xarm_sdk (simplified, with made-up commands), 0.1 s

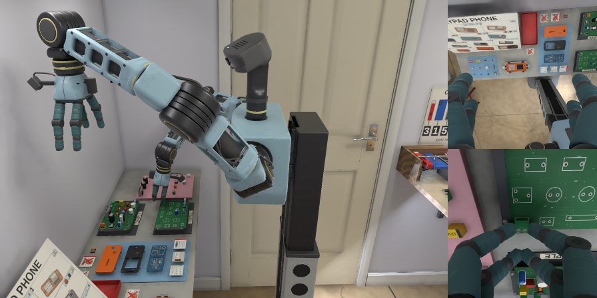R 437 -227 33, 20 2 -98, -7 100 0, 11, tips 18 -14 131, 19 13 130, -19 4 131, -19 -7 130. L 455 296 534, 0 0 -100, 0 -100 0, 112, tips 19 66 131, 19 -66 131, -19 -66 131, -19 66 131. Base. Camera 103 998 813, 4 -91 -41, -100 -5 0
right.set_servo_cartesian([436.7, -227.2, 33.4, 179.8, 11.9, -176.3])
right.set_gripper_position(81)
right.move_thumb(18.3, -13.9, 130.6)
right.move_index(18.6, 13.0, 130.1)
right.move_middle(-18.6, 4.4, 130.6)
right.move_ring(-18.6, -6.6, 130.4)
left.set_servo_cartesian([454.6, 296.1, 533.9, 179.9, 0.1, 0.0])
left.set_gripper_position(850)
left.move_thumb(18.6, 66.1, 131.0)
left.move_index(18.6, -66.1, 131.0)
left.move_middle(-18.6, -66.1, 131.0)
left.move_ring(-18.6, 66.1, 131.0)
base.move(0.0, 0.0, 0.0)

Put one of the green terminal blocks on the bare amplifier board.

right.set_servo_cartesian([436.7, -227.7, 31.8, 179.9, 11.3, -176.3])
right.set_gripper_position(0)
right.move_thumb(18.4, -4.1, 126.6)
right.move_index(17.6, -2.8, 123.2)
right.move_middle(-18.6, -9.8, 123.2)
right.move_ring(-18.6, 6.7, 123.5)
left.set_servo_cartesian([454.4, 296.1, 534.0, 179.8, 0.0, 0.0])
base.move(-0.1, 0.1, 0.0)
